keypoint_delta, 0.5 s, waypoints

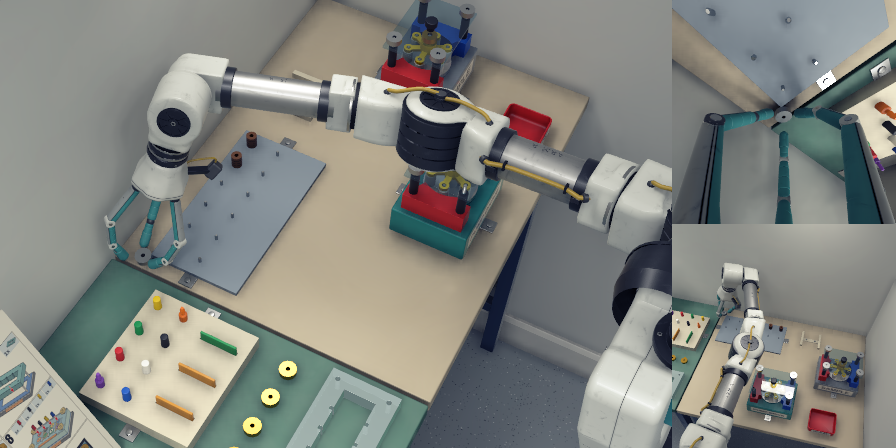R -251 1421 1017, -26 95 -17, -11 -21 -97, 37, tips 0 -25 199, 22 12 199, -21 12 199. Base. Camera 1439, 3 80 60, 100 -4 0

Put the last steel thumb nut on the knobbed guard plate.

R491498476519496547530523553t500501499i500500500m500500500 B500500500
